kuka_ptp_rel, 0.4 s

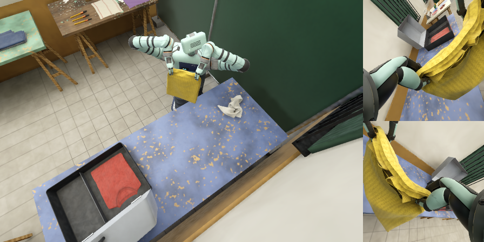R joints 151 74 -78 113 -103 103 -149, 397 -98 442, 7 6 -100, 96 25 8, 2, tips 18 35 103, 18 50 105, 4 48 105. L joints 138 69 -61 113 142 -117 109, 399 92 439, 7 -6 -100, -98 19 -8, 3, tips 13 -36 103, 18 -51 105, 4 -51 105. Torso joints 167. Base. Camera 1188 118 1397, -41 -7 -91, -19 98 1

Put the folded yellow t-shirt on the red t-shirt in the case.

R: PTP_REL {A1 -0.08, A2 0.14, A3 -0.01, A4 0.03, A5 0.02, A6 -0.06, A7 -0.08}
R: GRIP(0.0)
L: PTP_REL {A1 0.02, A2 -0.17, A3 -0.06, A4 -0.11, A5 -0.06, A6 -0.02, A7 0.03}
L: GRIP(0.0)
SET_base({forward 24.7, left -57.5, turn_left 2.62})
